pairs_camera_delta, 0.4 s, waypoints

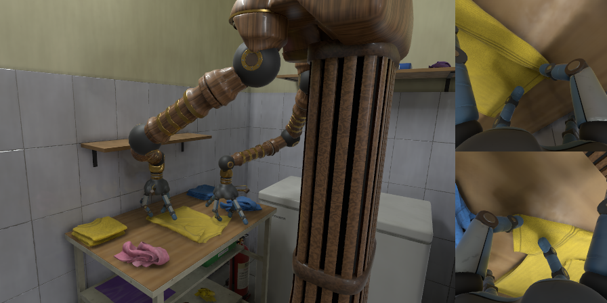R -13 337 1386, -3 98 17, -73 10 -68, 47, tips 0 -33 179, 146 0 157, 0 33 179, -146 0 158. L -361 308 1364, -5 98 20, -66 12 -75, 49, tips 0 35 179, 145 0 159, 0 -34 179, -140 0 162. Base. Camera 592, 3 -98 -17

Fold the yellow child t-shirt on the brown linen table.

R: position x=+0 y=+0 z=+0 grip=+1 thumb thumb_x=+0 thumb_y=-1 thumb_z=+0 index index_x=-1 index_y=+0 index_z=+0 middle middle_x=+0 middle_y=+0 middle_z=+0 ring ring_x=+0 ring_y=+0 ring_z=+0 | L: position x=-7 y=+4 z=-27 rotation rx=+0.0 ry=+0.6 rz=-1.3 grip=-2 thumb thumb_x=+0 thumb_y=-1 thumb_z=+0 index index_x=+2 index_y=+0 index_z=-2 middle middle_x=+0 middle_y=+1 middle_z=+0 ring ring_x=-2 ring_y=+0 ring_z=-2 | base forward=+0 left=+0 turn_left=+0.0
